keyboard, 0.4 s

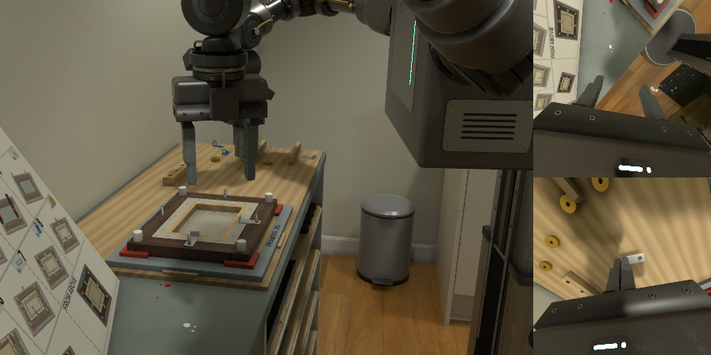R -60 401 1385, 0 100 0, 80 1 -60, 1. L -56 236 722, 0 100 0, 97 0 23, 64. Base. Camera 472, 0 32 95, 100 -1 0

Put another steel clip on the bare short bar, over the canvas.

R> a9 r8 s106 q44 x1
